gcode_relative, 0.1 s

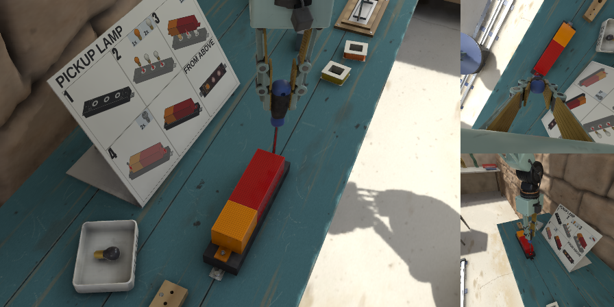R 827 402 210, 0 0 -100, 90 43 0, 32. Camera 623 1046 801, 28 -60 -75, -90 -43 0

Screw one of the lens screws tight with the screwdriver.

G91 G1 X-0.4 Y-0.1 Z-2.0 A0.0 B0.0 C3.6 S22.6
